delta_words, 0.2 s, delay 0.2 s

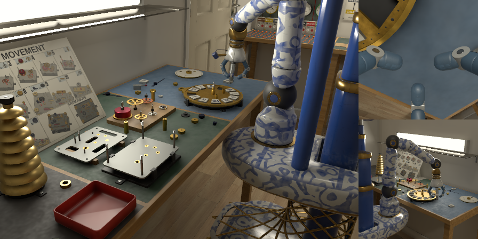R 243 439 1399, 0 100 10, 29 -9 95, 40, tips 0 -28 133, 24 14 132, -24 13 132. Base. Camera 1269, 1 41 91, 100 -2 0

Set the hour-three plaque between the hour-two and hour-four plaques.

R down 5 away 38 tipaway 1 cw 40 tipleft 4 close 1t500500500i500500500m500500500 B500500500
